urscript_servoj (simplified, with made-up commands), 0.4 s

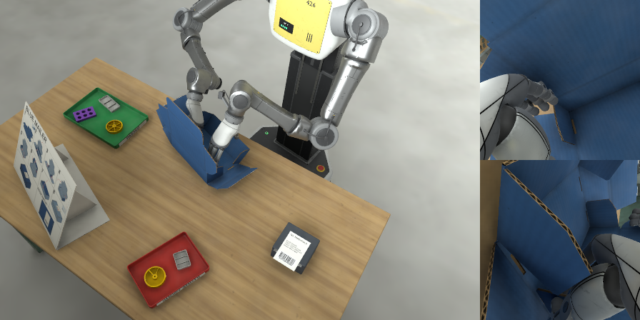R joints 21 46 -59 116 4 -50 -11, 570 -181 833, 61 -30 -74, 28 95 -15, 0, tips 19 44 122, 19 58 123, 7 49 68, -11 47 60. L joints 33 13 -44 110 11 -106 58, 570 33 919, -17 -1 -98, -98 -4 17, 104, tips 8 18 128, 25 -121 130, 7 -121 130, -11 -122 126. Torso joints 798. Base. Camera 1223 614 2052, -47 -36 -81, -65 76 4
right: servoj([0.3592, 0.8066, -1.0272, 2.0222, 0.0769, -0.8689, -0.1992])
right: rq_move(255)
right: set_thumb([0.019, 0.044, 0.122])
right: set_index([0.019, 0.058, 0.123])
right: set_middle([0.007, 0.049, 0.068])
right: set_ring([-0.011, 0.047, 0.060])
left: servoj([0.5750, 0.2238, -0.7725, 1.9136, 0.1895, -1.8473, 1.0187])
left: rq_move(0)
left: set_thumb([0.008, 0.018, 0.128])
left: set_index([0.025, -0.121, 0.130])
left: set_middle([0.007, -0.121, 0.130])
left: set_ring([-0.011, -0.122, 0.126])
set_torso([0.798])
set_base([0.000, 0.000, 0.0000])

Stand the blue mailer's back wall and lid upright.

right: servoj([0.3597, 0.8045, -1.0282, 2.0143, 0.0797, -0.8705, -0.1984])
right: set_thumb([0.019, 0.060, 0.115])
right: set_index([0.023, 0.041, 0.114])
right: set_middle([0.007, 0.048, 0.068])
right: set_ring([-0.011, 0.046, 0.060])
left: servoj([0.5441, 0.2287, -0.7969, 1.8639, 0.1690, -1.7693, 1.0125])
set_base([0.000, 0.000, 0.0001])
